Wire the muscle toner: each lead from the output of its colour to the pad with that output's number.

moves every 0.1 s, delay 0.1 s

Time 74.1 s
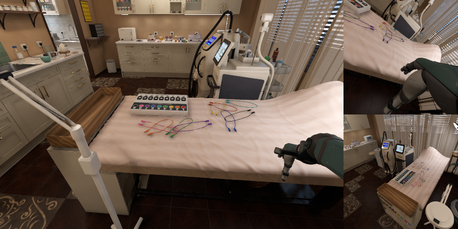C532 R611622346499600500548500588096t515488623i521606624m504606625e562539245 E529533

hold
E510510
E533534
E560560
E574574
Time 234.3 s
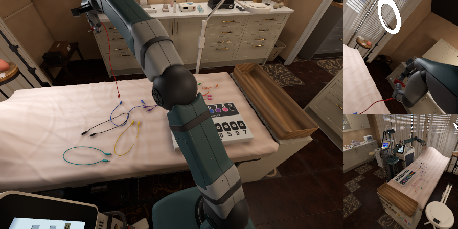C548 R425558415478593529445464575001t519533607i519553610m507545562e504554315 E488549

hold
hold
hold
hold
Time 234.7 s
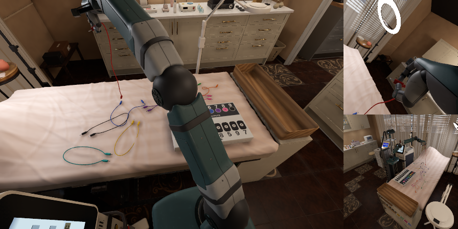C548 R425558415478593529445464575001t519533607i519553610m507545562e504554315 E488549

hold
hold
hold
hold
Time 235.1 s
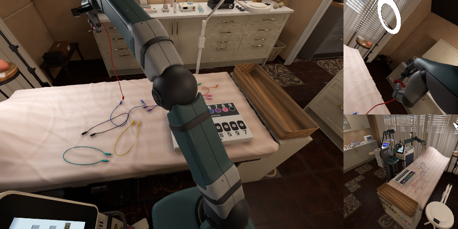C548 R425558415478593529445464575001t519533607i519553610m507545562e504554315 E488549

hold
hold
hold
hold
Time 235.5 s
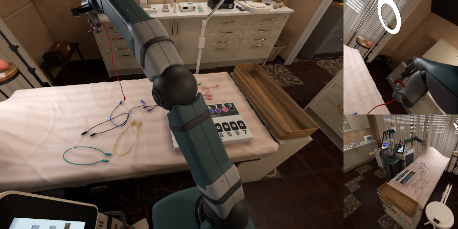C548 R425558415478593529445464575001t519533607i519553610m507545562e504554315 E488549

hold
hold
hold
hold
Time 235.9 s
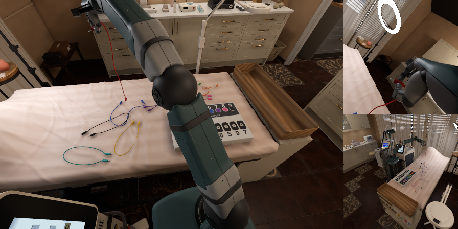C548 R425558415478593529445464575001t519533607i519553610m507545562e504554315 E488549

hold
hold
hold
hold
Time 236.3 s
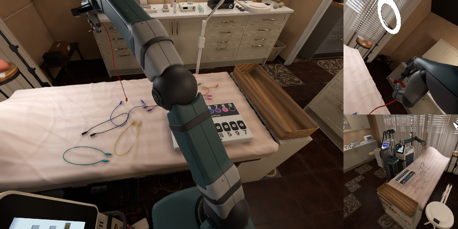C548 R425558415478593529445464575001t519533607i519553610m507545562e504554315 E488549

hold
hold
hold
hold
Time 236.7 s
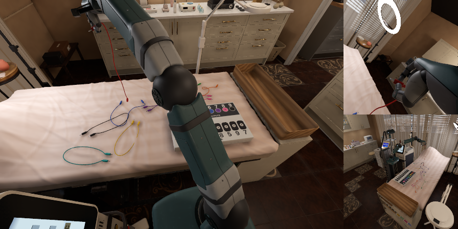C548 R425558415478593529445464575001t519533607i519553610m507545562e504554315 E488549

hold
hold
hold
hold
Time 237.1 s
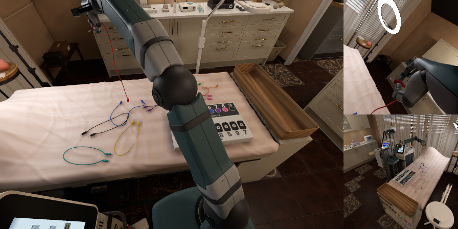C548 R425558415478593529445464575001t519533607i519553610m507545562e504554315 E488549

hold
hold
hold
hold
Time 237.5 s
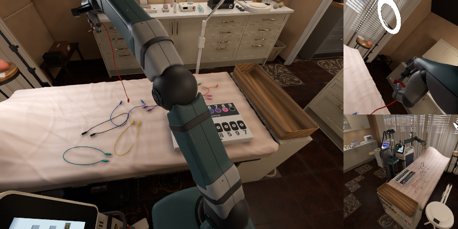C548 R425558415478593529445464575001t519533607i519553610m507545562e504554315 E488549

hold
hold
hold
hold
